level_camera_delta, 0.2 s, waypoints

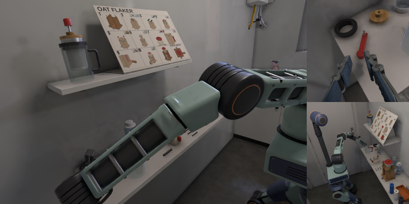R -256 425 421, -30 64 71, 92 0 40, 31. Base. Camera 480, -4 33 94, 99 11 0

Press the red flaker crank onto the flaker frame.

R498513516500499500500 B500500500
